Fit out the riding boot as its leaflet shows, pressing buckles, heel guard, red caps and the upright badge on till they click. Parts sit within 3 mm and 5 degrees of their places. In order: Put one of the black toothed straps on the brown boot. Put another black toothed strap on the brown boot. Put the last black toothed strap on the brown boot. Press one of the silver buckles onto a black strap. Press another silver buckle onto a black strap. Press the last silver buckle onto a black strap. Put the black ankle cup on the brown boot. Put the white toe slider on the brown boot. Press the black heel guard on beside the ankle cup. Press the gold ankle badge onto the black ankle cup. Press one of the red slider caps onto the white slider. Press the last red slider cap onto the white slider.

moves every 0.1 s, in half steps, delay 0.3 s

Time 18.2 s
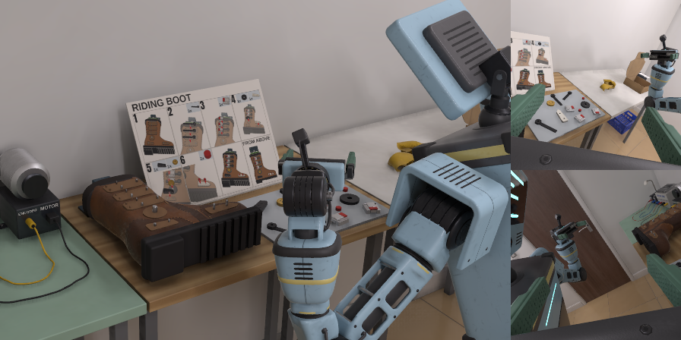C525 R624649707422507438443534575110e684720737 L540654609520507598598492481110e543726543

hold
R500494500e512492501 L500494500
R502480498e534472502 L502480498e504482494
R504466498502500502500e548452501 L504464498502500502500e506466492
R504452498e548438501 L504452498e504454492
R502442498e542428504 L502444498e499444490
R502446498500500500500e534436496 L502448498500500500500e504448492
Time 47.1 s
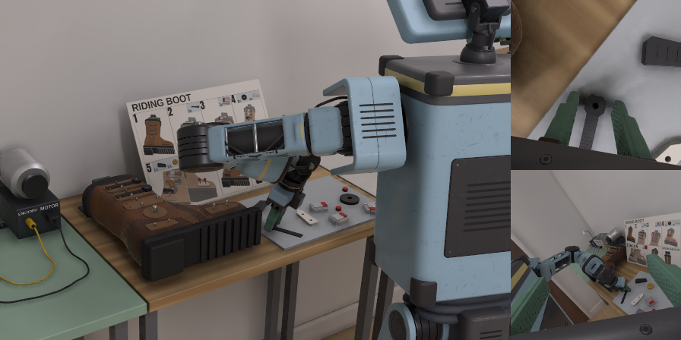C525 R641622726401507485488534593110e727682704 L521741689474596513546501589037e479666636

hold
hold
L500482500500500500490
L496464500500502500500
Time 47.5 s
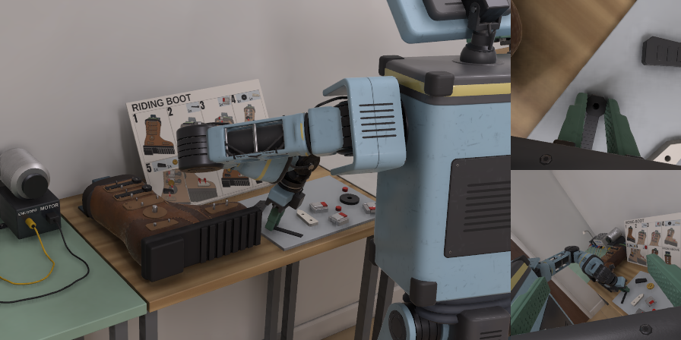C525 R641622726401507485488534593110e727682704 L521741689474596513546500589021e478666635

L484442497500510500500
L472426491500522500500
L457418488498544500500
L445418487498564500500
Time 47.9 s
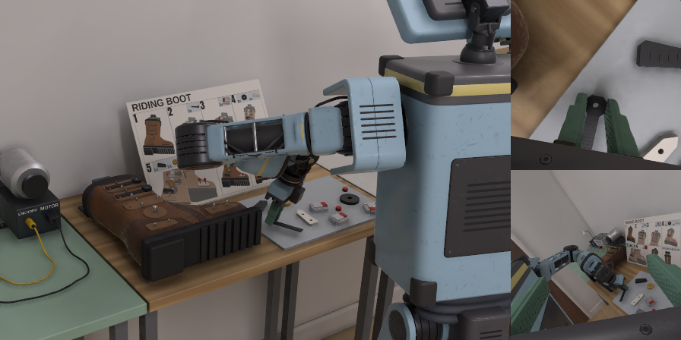C525 R641622726401507485488534593110e727682704 L519733689475596514549500587021e477662633

L441422487500570500500
L439428485500568498500
L437440485498566498500
L433450486500562500500
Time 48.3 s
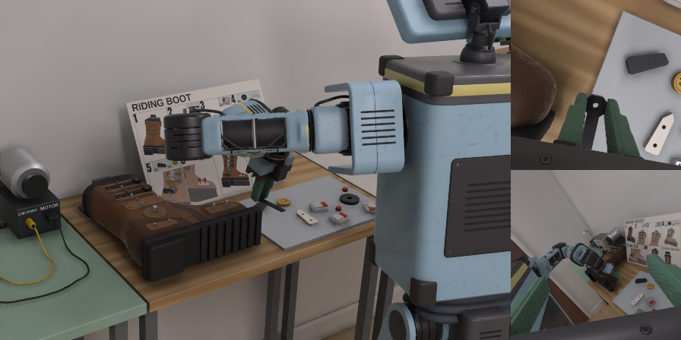C525 R641622726401507485488534593110e727682704 L509716686482596523580500560021e473649613

L431460484500562500500
L427472482500562500500
L423482480500560498500
L419492480500560500500e510500469
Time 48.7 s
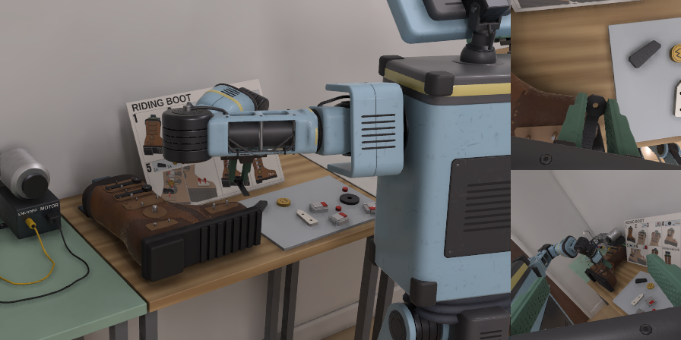C525 R641622726401507485488534593110e727682704 L496705683493596529597500523021e474643598

L417502480500564500500
L417508480498564500500
L415512480500564500500
L417518480500566500500
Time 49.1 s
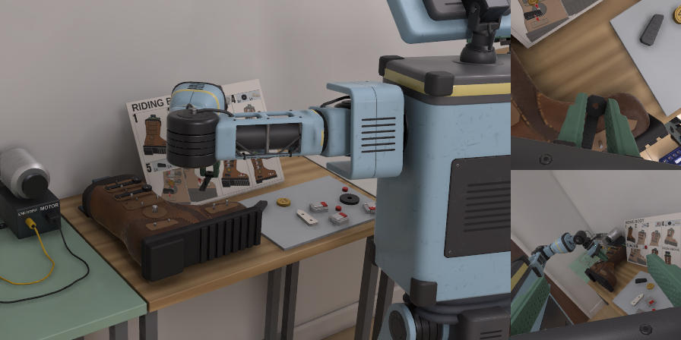C525 R641622726401507485488534593110e727682704 L477702678509595528596499473021e478640587

L423520482500562500500
L433522484500554500500
L449524489500538502500
L468524492500522502500
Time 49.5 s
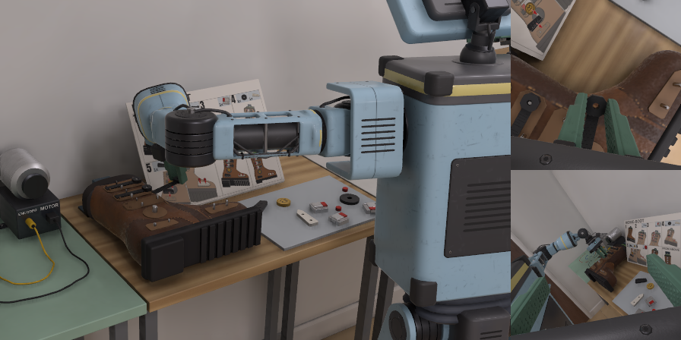C525 R641622726401507485488534593110e727682704 L461704674519596522577499436021e477641590

L484516495
hold
hold
hold
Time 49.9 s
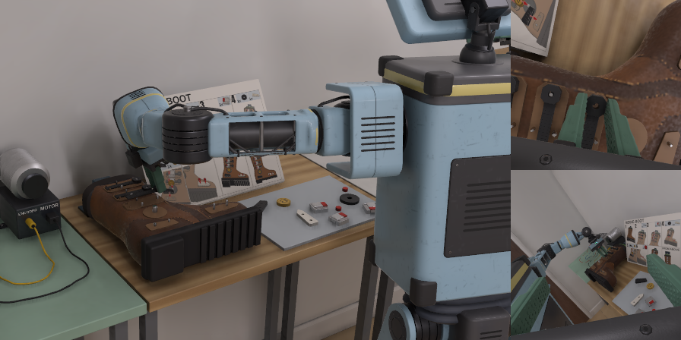C525 R641622726401507485488534593110e727682704 L451709672524596517559500419021e475643597

L500506502500502500500
L502514502
L502516500
L500512500
L500516500
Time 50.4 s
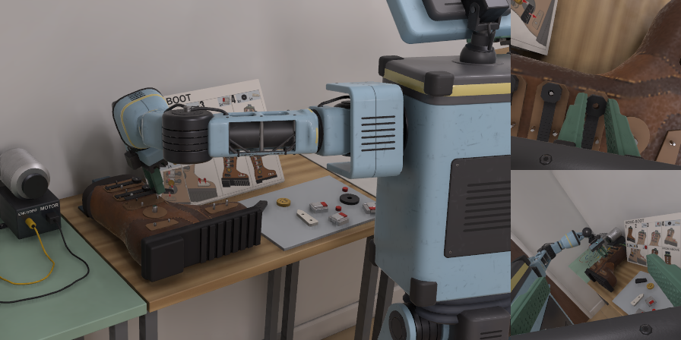C525 R641622726401507485488534593110e727682704 L451710672524596517559500419021e475643597

L502522500
L502516500
hold
hold
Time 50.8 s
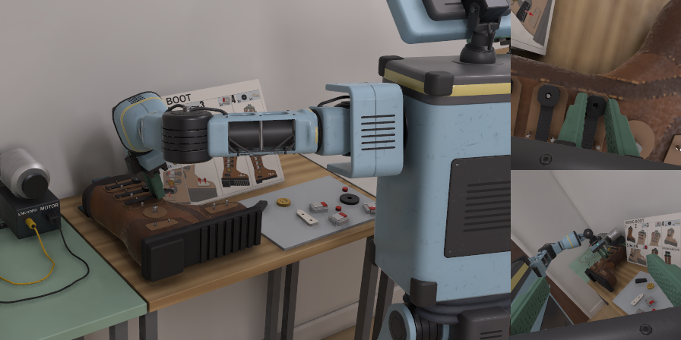C525 R641622726401507485488534593110e727682704 L451713672524596517559500419021e474643598

hold
L500504500498502498510
L500498500498502500506
L500484502
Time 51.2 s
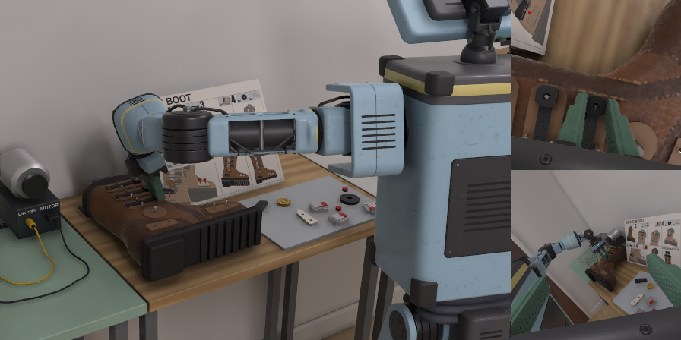C525 R641622726401507485488534593110e727682704 L451714672523596518559501419021e474644598

L500472502500500500500
L510468503
L526470507
L553474511
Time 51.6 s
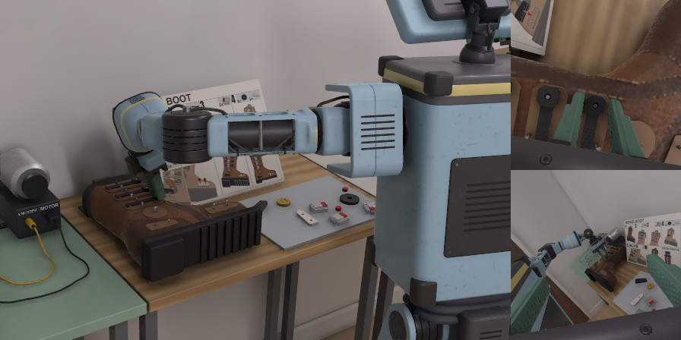C525 R641622726401507485488534593110e727682704 L451711672524596517558500419027e475643598

L577478518500498500527
L599484525
L612490528500498500500
L618496528500498500500
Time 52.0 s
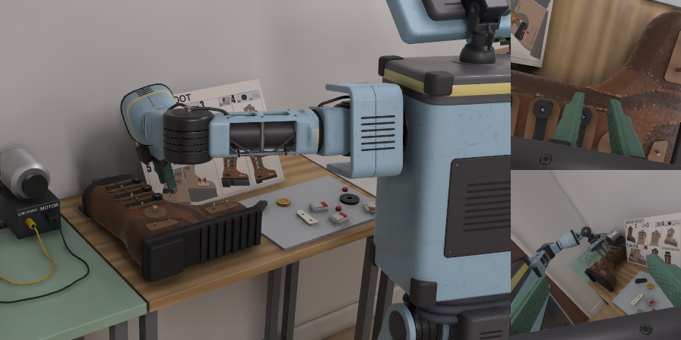C525 R641622726401507485488534593110e727682704 L459706674524596517558500419027e475642596

L620500528500496500500
L620504528
L620510530500498500500
L618518530500496500500
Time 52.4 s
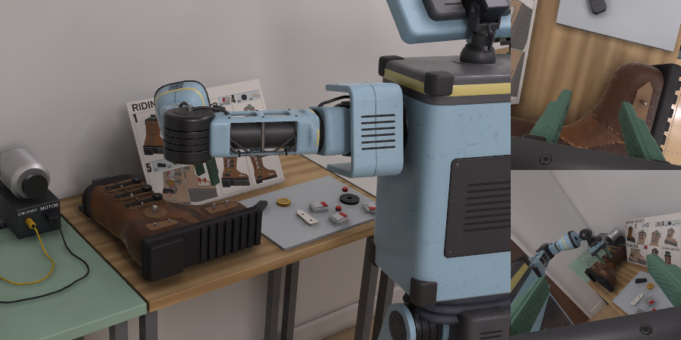C525 R641622726401507485488534593110e727682704 L484704680523596517560500420054e475642595

L616524528e491516563
L616530528502496500500
L614532530502496500500
L614542526
